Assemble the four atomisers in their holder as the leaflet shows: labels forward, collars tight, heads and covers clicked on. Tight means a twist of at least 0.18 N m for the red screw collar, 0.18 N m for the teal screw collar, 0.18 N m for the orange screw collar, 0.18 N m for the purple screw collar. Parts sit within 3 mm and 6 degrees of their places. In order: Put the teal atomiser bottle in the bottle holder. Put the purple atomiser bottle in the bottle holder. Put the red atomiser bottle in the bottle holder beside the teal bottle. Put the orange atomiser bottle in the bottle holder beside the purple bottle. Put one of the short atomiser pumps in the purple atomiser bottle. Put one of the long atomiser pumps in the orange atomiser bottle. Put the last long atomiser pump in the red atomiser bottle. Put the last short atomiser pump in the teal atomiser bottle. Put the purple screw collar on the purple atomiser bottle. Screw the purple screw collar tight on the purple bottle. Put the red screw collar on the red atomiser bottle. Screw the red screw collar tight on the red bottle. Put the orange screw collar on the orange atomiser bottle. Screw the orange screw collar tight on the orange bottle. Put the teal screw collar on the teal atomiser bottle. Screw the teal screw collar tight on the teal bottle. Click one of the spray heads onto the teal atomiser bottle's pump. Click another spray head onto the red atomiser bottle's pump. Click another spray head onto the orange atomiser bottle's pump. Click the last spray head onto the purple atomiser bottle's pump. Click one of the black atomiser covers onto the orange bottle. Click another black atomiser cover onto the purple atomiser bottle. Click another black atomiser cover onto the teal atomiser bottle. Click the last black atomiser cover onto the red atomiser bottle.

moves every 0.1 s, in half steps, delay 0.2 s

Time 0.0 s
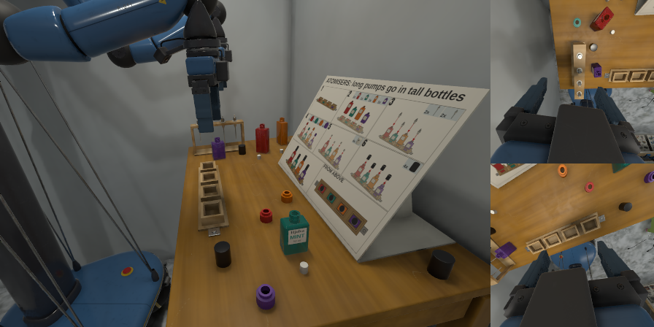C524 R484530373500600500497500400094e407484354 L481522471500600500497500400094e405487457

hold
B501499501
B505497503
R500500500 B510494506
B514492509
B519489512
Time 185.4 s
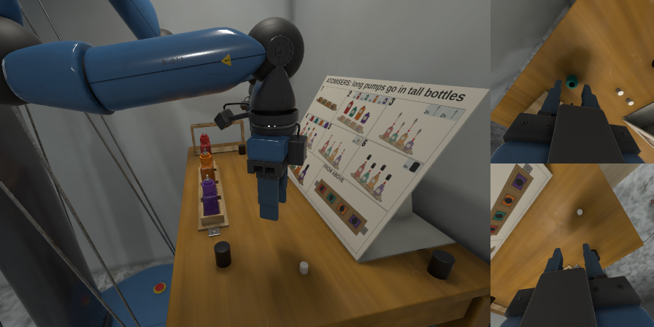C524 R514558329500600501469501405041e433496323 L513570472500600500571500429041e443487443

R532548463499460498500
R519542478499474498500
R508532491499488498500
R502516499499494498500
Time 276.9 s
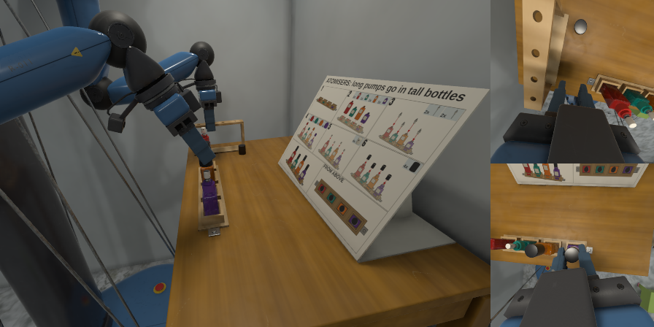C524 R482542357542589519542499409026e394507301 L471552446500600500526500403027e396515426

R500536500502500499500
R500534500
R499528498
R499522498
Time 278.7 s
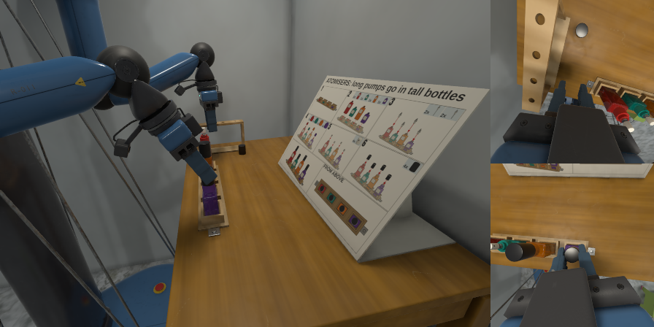C524 R482553357543588519542499409026e392506300 L473553446503600501532500405027e397515426

L573518517515430481500
R500496500 L570520522518426481500
R500480500 L558528526518434484500
R499464498 L545534526516446488500
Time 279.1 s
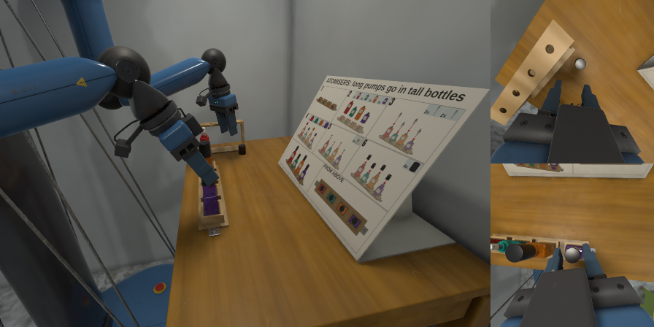C524 R482553357543588520542499409041e392506299 L488557449512598514572501431041e403515428

R498454491500504503500 L526536520512464493500
R500454480498508504500 L509532511508482497500
R500464460498514507500 L501518504502492499500
R498478438496522511500
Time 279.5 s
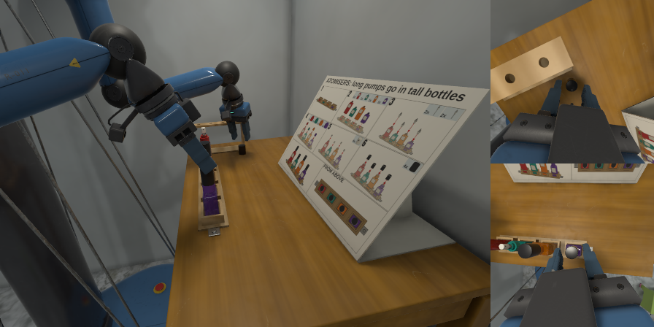C524 R482545355543589519540500408041e392506300 L497565454512595529592501460041e410515429

R496494420495530514500
R494504411495534516500 L500500500
R494508416495530516500
R495508431497524512500
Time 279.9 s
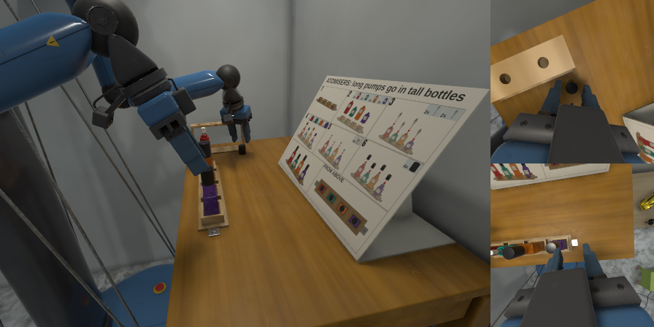C524 R482541343538592511526500403041e388506307 L497566454512595529593500462041e411515429

R495508448499516508500
R496508465498510504500
R497506482
R498502494
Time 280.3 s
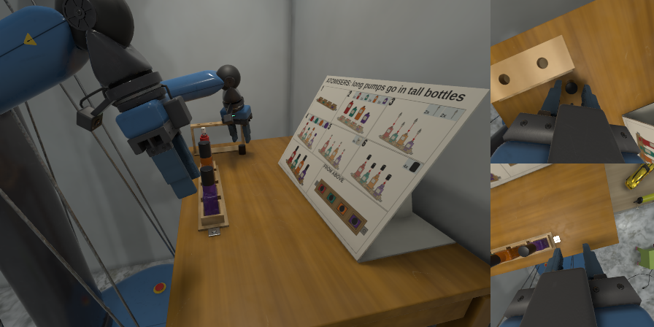C524 R480543327530595503507501400041e386507318 L497566454512595529593500462041e411515429

hold
hold
L500522500
L500542500
L500542500502500499500
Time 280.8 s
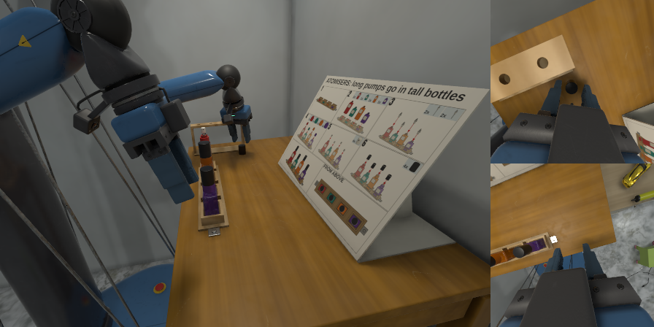C524 R480543326530595502506500400041e385506320 L497566454512595529593500462041e411515429

L500530500
L500516500
hold
hold
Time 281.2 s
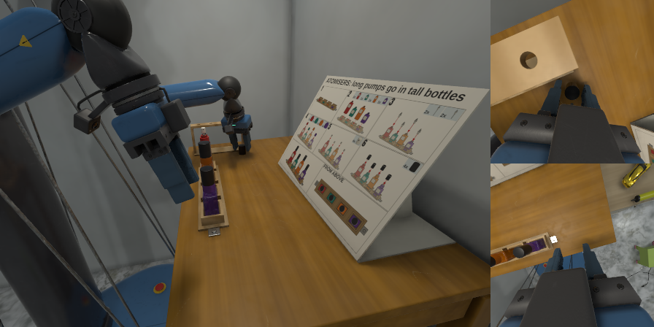C524 R480543326530595502506500400041e385506320 L497574454512595530593500462041e410515429

L500500500500500500460
hold
hold
hold
hold
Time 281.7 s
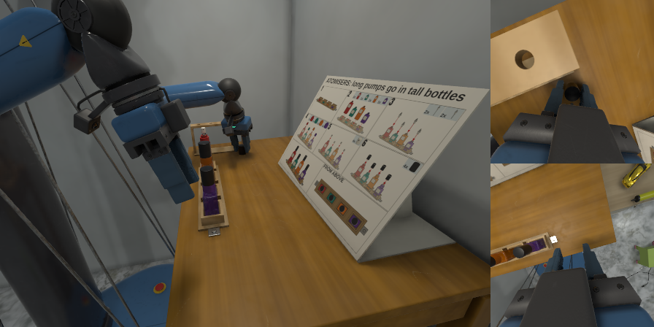C524 R480543326530595502506500400041e385506320 L497575455512595530593500462027e410515429

hold
L500496500
L498480497500502500500
L495462491500508500500
L492448473500518500500
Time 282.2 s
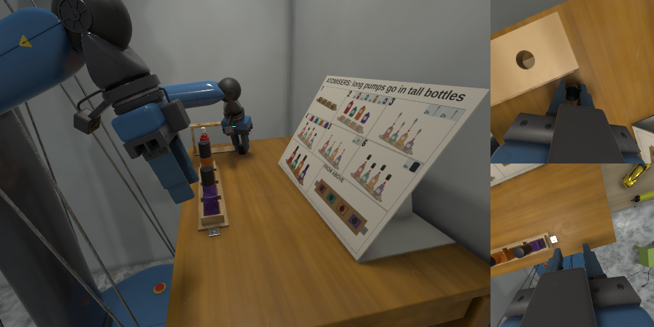C524 R480543326530595502506500400041e385506320 L497574454512595530593500462026e410515429

L487438454500528500500
L481434436500540500500
L475432426498548501500
L473434422498552501500
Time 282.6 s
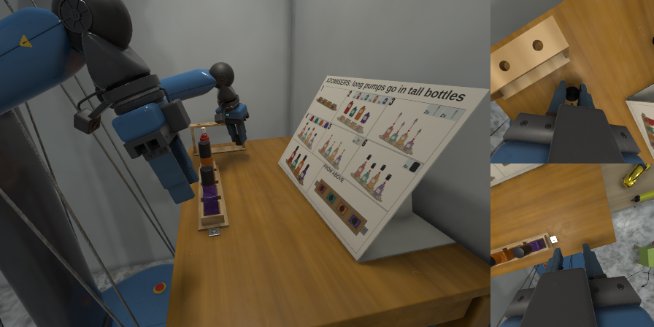C524 R480543326530595502506500400041e385506320 L495562447517595527585500447026e406515428

L473438420498554501500
L471444416498556501500
L467448414500558500500
L466454410500556500500
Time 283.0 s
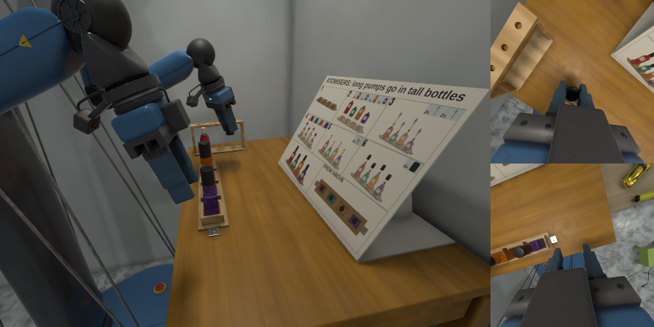C524 R480543326530595502506500400041e385506319 L489548429526595518557500418026e398515429

L465460408498554501500
L466474410500548503500
L469488418498540501500
L476504433498530501500
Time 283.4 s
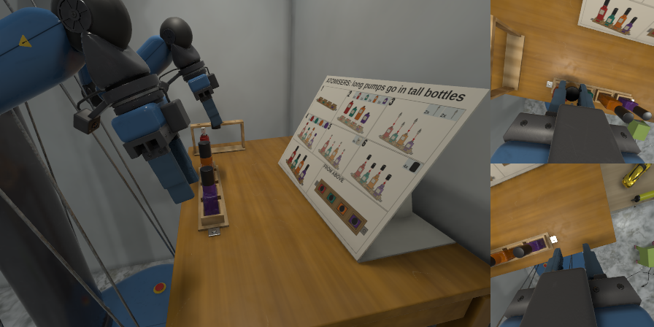C524 R480543326530595502506500400041e385506319 L482539412531595508523500403026e394515432

L483516448498522501500
L490524467498514501500
L495526486
L498518497
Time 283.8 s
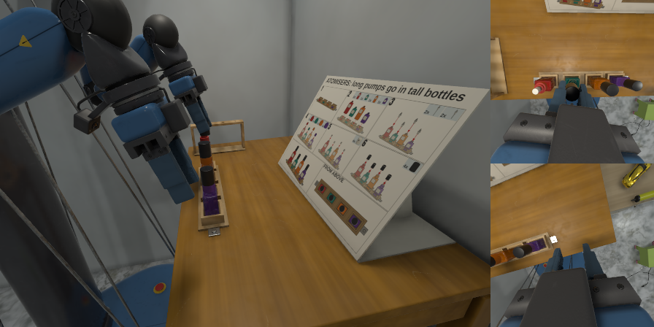C524 R480543326530595502506500400041e385506319 L476539396531595500498500400026e394514434

hold
hold
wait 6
L500514500
L500530500500500497500
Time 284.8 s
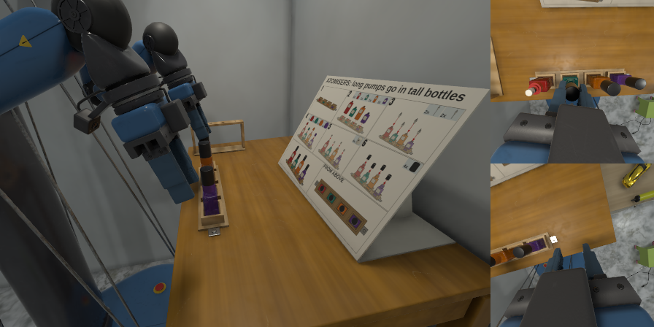C524 R480543326530595502506500400041e385506320 L475543395531595499497500400026e393514435

L500536500
L499534498
L499528498
L500522500
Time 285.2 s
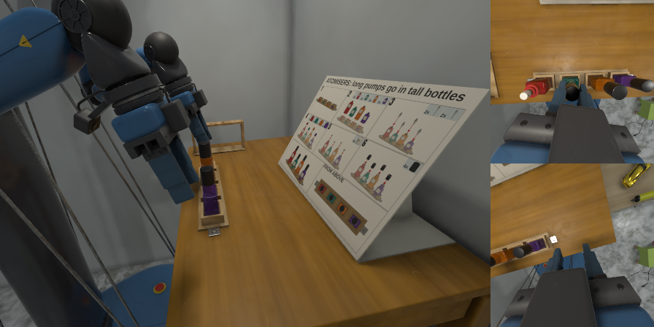C524 R480543326530595502506500400041e385506320 L475548395532595499497500400026e391514436

hold
L500504500
L500500500
hold
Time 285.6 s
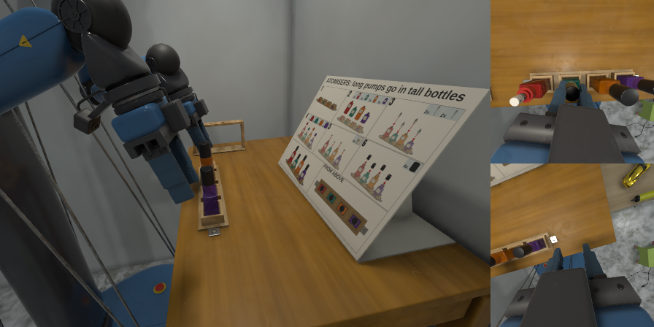C524 R480543326530595502506500400041e385506320 L475553395532595499497500400026e390514437

hold
L500504500
L500510500
L500514500
L503518500
L503520500
hold
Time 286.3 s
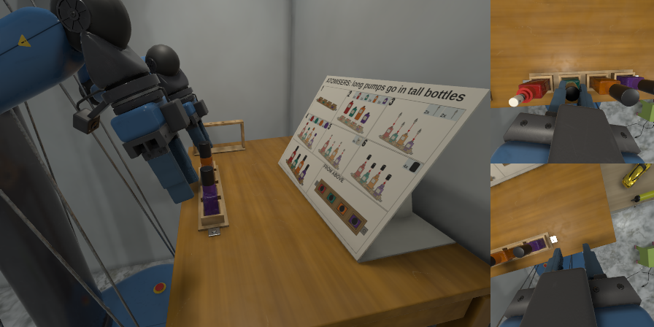C524 R480543326530595502506500400041e385506320 L475553395533594499497500400026e390514437

hold
L500510500500500500515
L500502500
L500500500
hold
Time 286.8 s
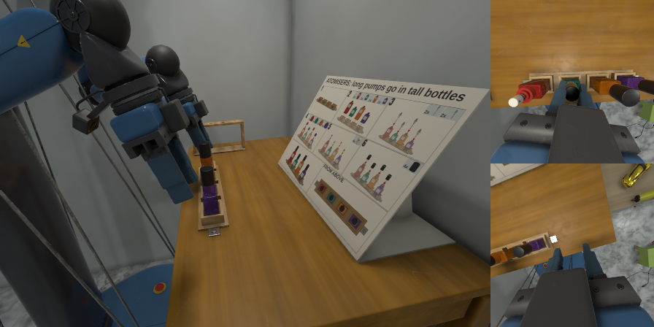C524 R480543326530595502506500400041e385506320 L475553395533594499497500400026e390514437

hold
L498494501
L500476500
L503458500
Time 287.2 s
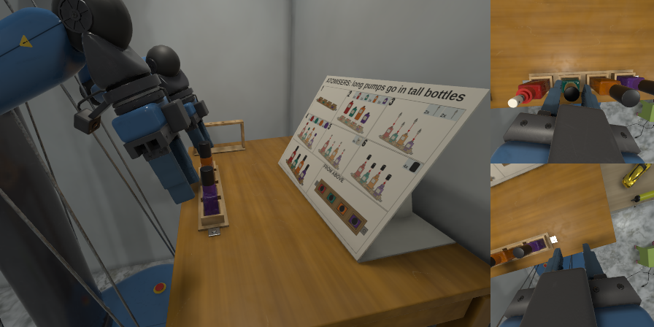C524 R480543325530595502506500400041e385507319 L476553395533594499497500400041e390514437

L512452509
L525458519
L548470536500498500500
L567482552500496500500
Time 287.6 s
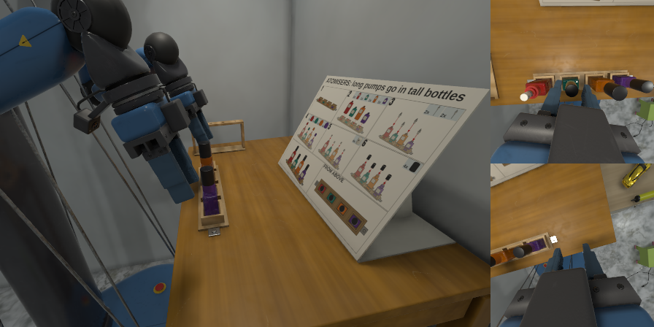C524 R480543326530595502506500400041e385506320 L477546396533594499497500400041e391514436

L583492565500494500500
L593500572501492502500
L596506575501492502500
L596512575502492499500
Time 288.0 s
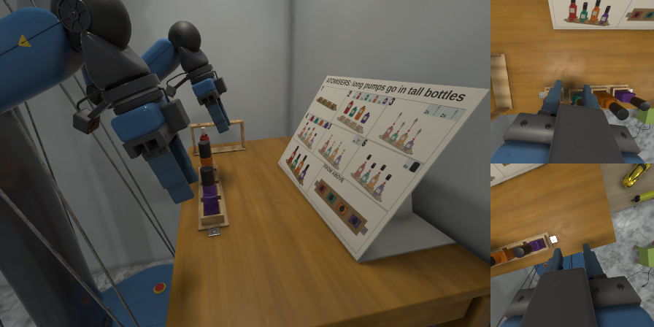C524 R480543325530595502506500400041e385506320 L490541407533594499499499400041e400515429

L596518575502492499500
L597522574502490499500
L596526572500490500500
L595530571500492500500
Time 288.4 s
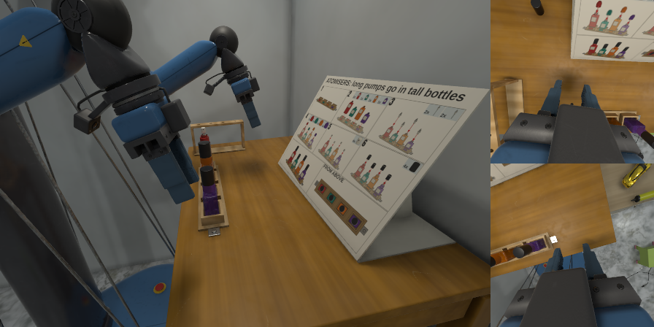C524 R480543326530595502506500400041e385506320 L512544423532595501505499400041e418514427

L596532570502492499500
L597532567502492499500
L593534565500492500500
L588538561500492500500
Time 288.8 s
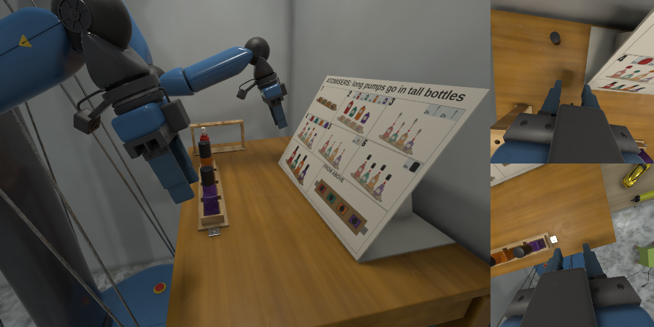C524 R480543326530595502506500400041e385506320 L533550439531595503512499401041e436509431

L575542551502494499500
L558544539
L534540522
L513534507
